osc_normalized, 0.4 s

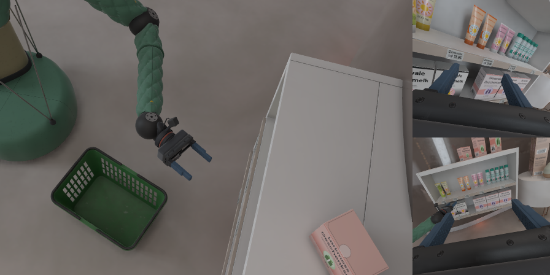R 674 -201 1098, 78 62 -11, 62 -78 1, 110. L 933 424 843, 95 30 4, 29 -94 17, 81. Camera 1340 109 2193, -32 26 -91, 51 86 6

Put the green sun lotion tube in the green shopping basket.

[0.001, 0.003, 0.000, 0.000, 0.000, 0.000, -1.00, 0.029, 0.319, 0.274, -0.157, 0.265, 0.292, -0.46]
